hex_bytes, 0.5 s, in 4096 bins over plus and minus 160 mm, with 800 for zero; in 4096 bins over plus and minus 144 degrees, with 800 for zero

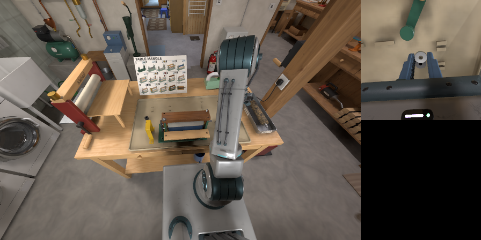R 311 658 499, 0 100 1, 7 1 -100, 23. Base. Camera 741, 0 81 59, 100 0 0

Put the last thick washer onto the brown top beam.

6C283D6B5800800800FFF800800800
